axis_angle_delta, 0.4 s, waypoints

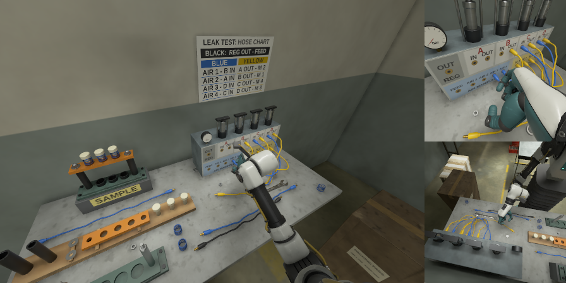R 532 -332 1003, 40 37 -84, 71 -71 3, 18, tips 17 24 106, 17 70 108, 6 43 74, -10 40 66, -21 39 60. Base. Head -22 33. Camera 83 -38 1500, 77 -31 -56, -38 -93 0

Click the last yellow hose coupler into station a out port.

position: -2.7 2.8 -10.4; rotation: 0.05 0.04 1.00 23.2; gripper: 1.8; thumb: 0.0 0.0 0.0; index: -0.1 0.0 0.0; middle: 0.0 0.0 0.0; ring: 0.0 0.0 0.0; little: 0.0 0.0 0.0
